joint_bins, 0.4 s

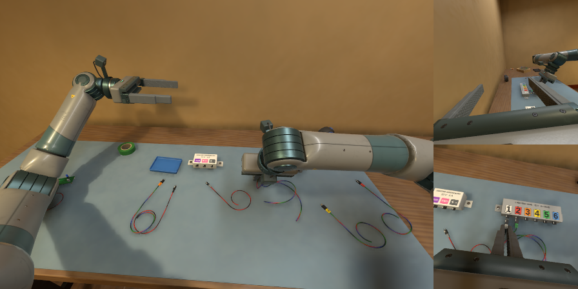R joints 85 24 -84 129 -121 99 93, 548 -31 21, 49 7 -87, 14 -99 0, 7. L joints 50 48 -17 85 -51 74 -51, 670 285 234, 24 -97 -7, -97 -24 4, 128. Torso joints 581. Camera 139 19 466, 76 16 -62, 21 -98 0

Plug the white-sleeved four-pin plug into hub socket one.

128 128 128 124 128 126 124 0 128 128 128 127 128 128 128 255 128
